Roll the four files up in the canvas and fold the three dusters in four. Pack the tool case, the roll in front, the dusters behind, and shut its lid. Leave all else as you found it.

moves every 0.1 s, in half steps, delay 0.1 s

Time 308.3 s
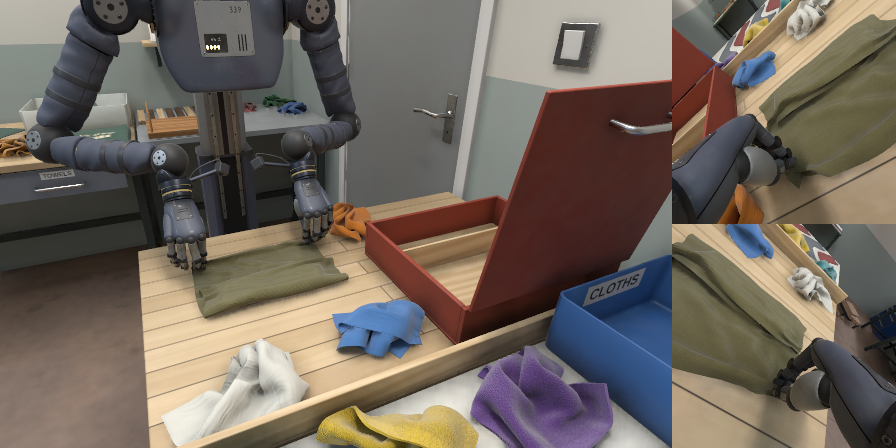C527 R428617435499600502544503410000t517540625i521552626m508550626r487547622l472549609e339567477 L484616462498600503458497591000t514452622i522453625m505453625r487453622l472451610e506576558

R507476488504500502500 L505478487504500502500
R507476486504500502500 L507478486
R507478488504500502500 L507478488504500500500t501505502i499498501m499497501r500496500l500496500
R504478488504500502500 L504478488504500500500
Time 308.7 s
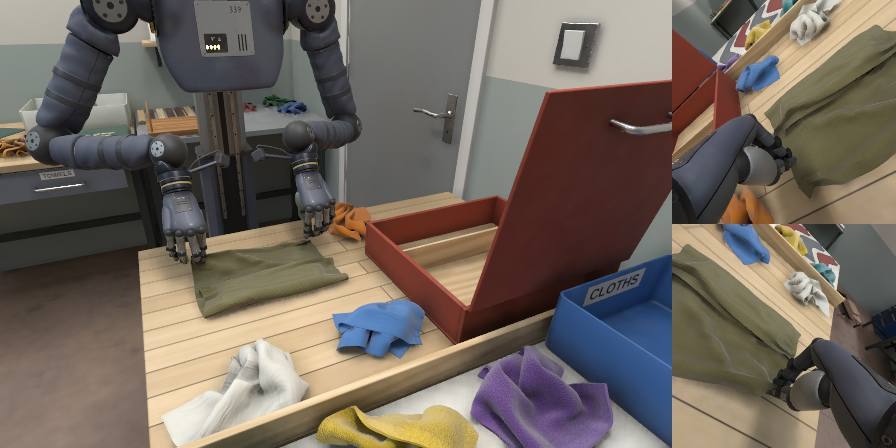C527 R429612432497600505544505410000t517540625i521552626m508550626r487547622l472549609e341567474 L485612459498600505458494590000t514453623i522452625m505453625r487453622l472450610e506576553

R503482490504500502500 L504482488504500502500m499497500
R505486491 L504488493t502493496i499506497m500500499
L502492496m500500499
Lt501496497i499505498m499500500
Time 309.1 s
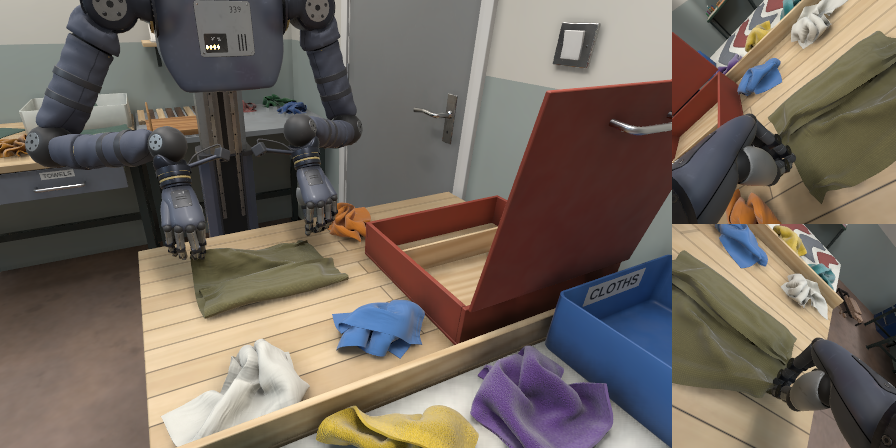C527 R430610431497600506544507411000t517540625i521552626m508550626r487547622l472549609e342567472 L485609458497600507458493590000t514453622i522449625m504451624r487449622l472447610e506577550

L500500500t500503500i500501500m499498501
hold
L500502500i500501500
L496504503t500509502i500495501m499492502r500493501l499494501
